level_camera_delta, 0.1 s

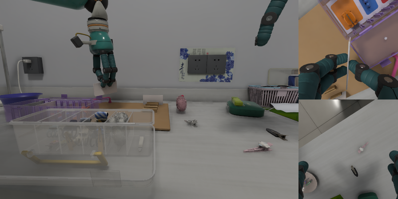R 226 -58 179, 0 100 0, -82 0 57, 126, tips 0 -75 146, 12 74 147, -12 74 147. L -143 25 464, 5 100 7, -74 -1 67, 0, tips 0 8 145, 12 -7 146, -12 -7 146. Base. Head 34 10. Camera 884, 0 17 98, 100 0 0

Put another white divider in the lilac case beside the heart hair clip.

R500500500 L447500469500461496500t500493497i500504498m500505498
